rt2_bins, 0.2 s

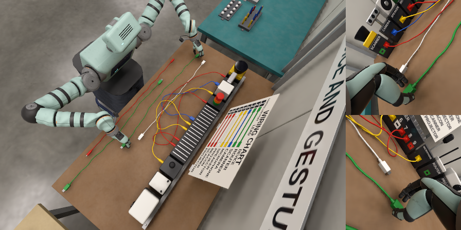R 501 -365 23, 2 -15 -99, 100 2 1, 25, tips 12 20 104, 18 58 105, 3 58 105. L 487 403 23, 2 10 -99, -99 15 -1, 24, tips 13 -21 104, 17 -58 105, 3 -58 105. Base. Camera 804 -426 1025, -17 33 -93, 81 58 6

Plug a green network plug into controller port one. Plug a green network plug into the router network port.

0 128 128 121 128 128 128 175 128 128 128 128 128 128 128 128 128 128 128 121 128 128 127 178 128 128 128 128 128 128 128 128 128 128 128 128
